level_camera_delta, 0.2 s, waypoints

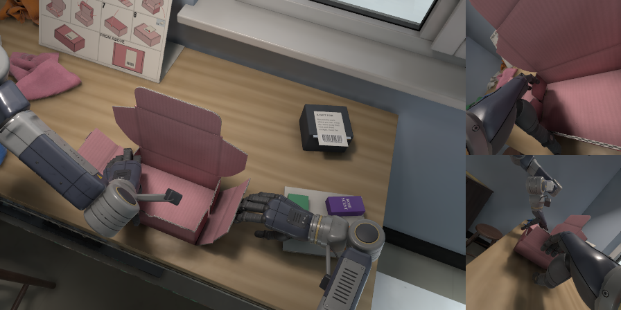R 95 736 324, -59 78 22, -73 -63 28, 52, tips 15 14 124, 21 80 125, 4 80 125, -13 81 122, -28 83 109. L -163 752 410, -2 99 14, 15 14 -98, 96, tips 14 29 113, 21 -119 115, 4 -129 111, -12 -118 115, -28 -115 94. Base. Camera 807, 7 82 57, 100 -8 0

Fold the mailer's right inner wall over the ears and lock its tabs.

R463488514506500516501t500500500i500500500m500500500r500500500l500500500 L500504500498500500500t500499501i500499500m501506503r500500500 B500500500
